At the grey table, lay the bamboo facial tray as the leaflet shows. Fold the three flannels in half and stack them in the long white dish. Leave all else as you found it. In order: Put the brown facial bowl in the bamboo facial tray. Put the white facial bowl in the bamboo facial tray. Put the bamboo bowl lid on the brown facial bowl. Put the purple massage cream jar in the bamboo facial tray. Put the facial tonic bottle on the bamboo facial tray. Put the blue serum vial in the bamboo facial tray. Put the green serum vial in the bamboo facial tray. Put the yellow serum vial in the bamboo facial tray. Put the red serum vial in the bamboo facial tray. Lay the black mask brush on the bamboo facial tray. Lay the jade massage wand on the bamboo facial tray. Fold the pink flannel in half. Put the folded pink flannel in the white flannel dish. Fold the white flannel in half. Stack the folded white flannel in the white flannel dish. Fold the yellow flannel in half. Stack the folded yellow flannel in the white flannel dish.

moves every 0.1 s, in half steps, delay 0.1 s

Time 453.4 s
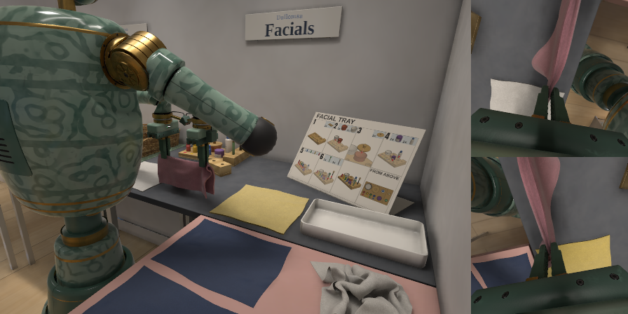C518 R471581472500600500550500587007e511541413 L435582491500600500450500413007e378527537

hold
hold
hold
hold
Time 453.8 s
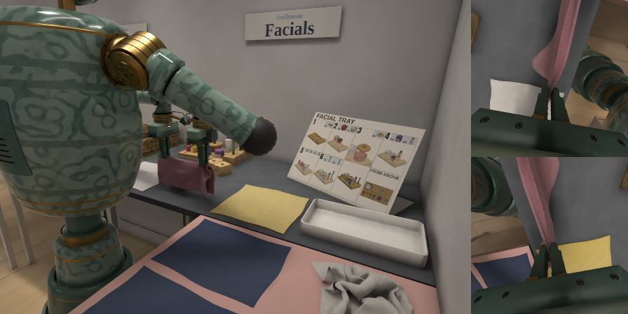C518 R471581472500600499550500587007e511541413 L435582491500600500450500413007e378527536

hold
hold
hold
hold
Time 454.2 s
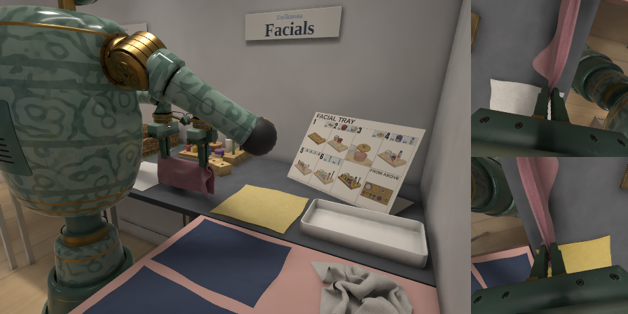C518 R471581472500600499550500587007e511541413 L435582491500600500450500413007e378527536

hold
hold
hold
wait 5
R502500502 L500500502
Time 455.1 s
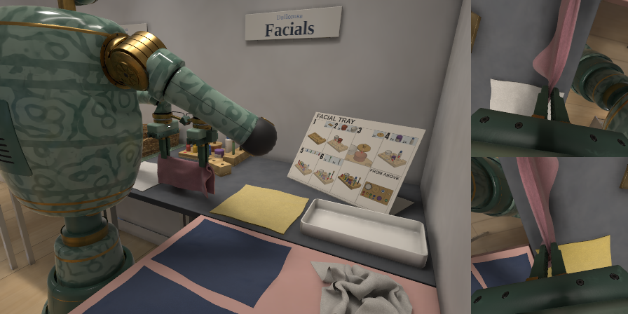C518 R471581472500600499550500587007e511541413 L435582491500600500450500413007e378527536

R503500506 L503500506498500502500
R505502511498500500500 L505502511e496510498
R510504515496500502500 L508504515498500500500
R513506521496500502500 L511508521496500502500
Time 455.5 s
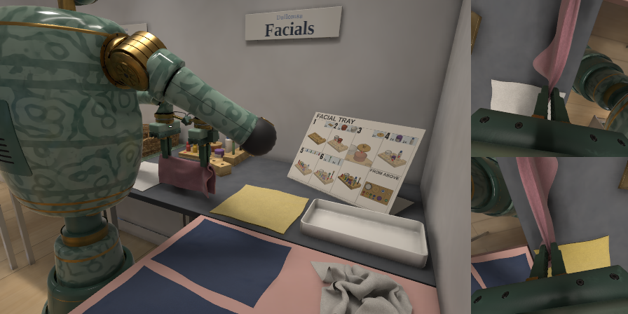C518 R472582474499600498550502587007e511542415 L436582494499600498450498413007e377529536

R515508524496500502500 L513510525496498502500
R515512526494500503500 L513512525496500502500
R515514526494500503500e490514519 L513514527494500503500
R515514524494500503500 L513514525494500503500
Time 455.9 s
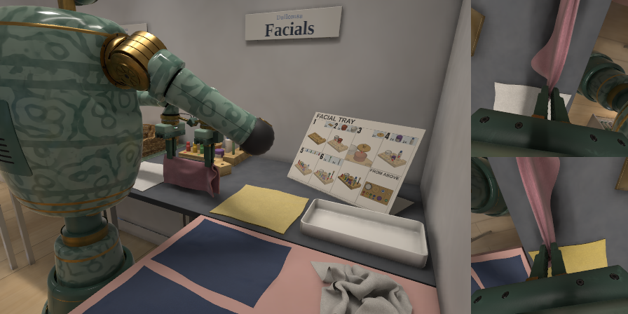C518 R476585480497600494550507586007e509544419 L439585499496600494450493414007e376530536

R515514522494500503500 L513516525495500505500
R515516522496500502500 L513518523495500505500
R513518523496500502500 L513518523494500503500
R513518523494500503500 L511518523494498503500
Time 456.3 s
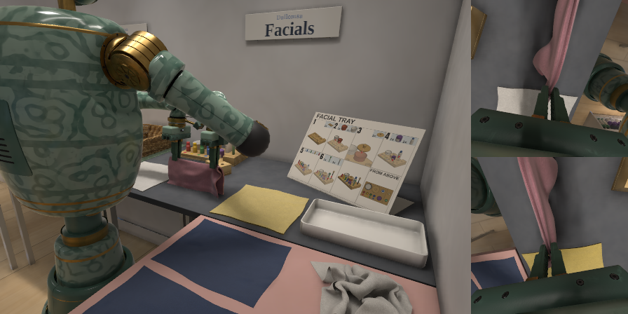C518 R479588484494599490550511586007e508545422 L442589504494599490450488414007e377532535

R515518522494500503500 L511518523494498503500
R513520521494500503500 L511520523496500502500
R513520521496500502500 L511520523496500502500
R515520520496500502500 L511522521494500503500
